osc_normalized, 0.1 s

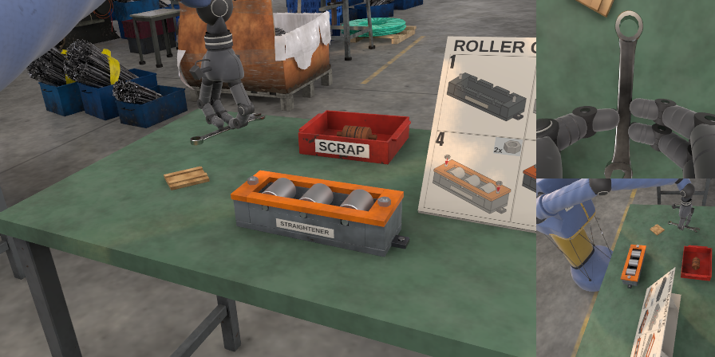R 916 211 906, 0 0 -100, -4 100 0, 10, tips 0 -19 159, 15 14 160, -15 14 160. Base. Camera 212 -724 1306, 59 69 -42, 73 -68 -8

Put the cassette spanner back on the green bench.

[0.011, 0.070, -0.058, -0.002, -0.001, 0.061, 1.00, 0.000, 0.000, 0.000, 0.000, 0.000, 0.000, 0.000, 0.000, 0.000, 0.000, 0.000, 0.000]
